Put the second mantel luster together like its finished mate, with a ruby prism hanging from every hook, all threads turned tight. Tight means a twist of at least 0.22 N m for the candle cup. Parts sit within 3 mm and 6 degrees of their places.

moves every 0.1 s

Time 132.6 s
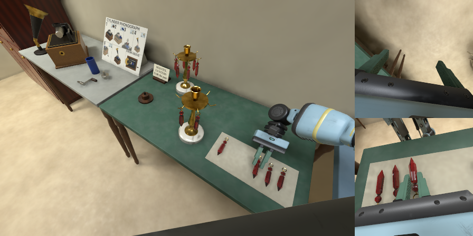C548 R580639312461564434414500551016e624567285 L387567289500600500401500484110e359535220

R495475508507489496500
R493479512510483495500
R492481516513480495500
R491481518514479496500
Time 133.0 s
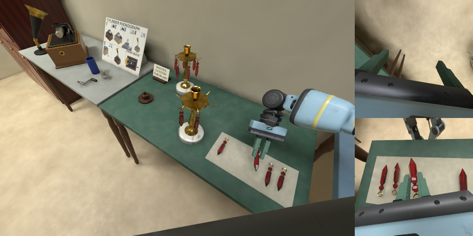C548 R578630318480575438405500531016e623562288 L387567289500600500401500484110e359535220

R490481518515478497500
R490482518516478498500e492484512
R489481520516478499500e494484509
R489480520515478500500
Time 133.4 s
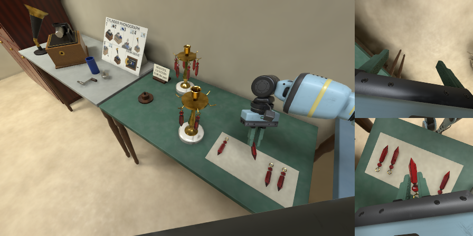C548 R573621326501589454400500497016e620555293 L387567289500600500401500484110e359535220

R488481520515478502500
R488481520516478503500
R487480520515478505500
R486479520514478506500
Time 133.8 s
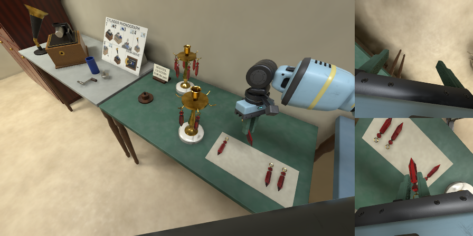C548 R568612335508597478407500464016e618551294 L387567289500600500401500484110e359535220

R485480519514478507500
R484480519514478508500
R484479520513478509500e503491498
R484478519512478510500e504491497
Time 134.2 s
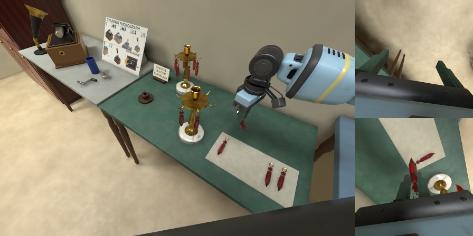C548 R561603344500600500425500434016e619548294 L387567289500600500401500484110e359535220

R484478519511478512500
R483479518509479512500
R485481516508481511500
R486484513506483510500
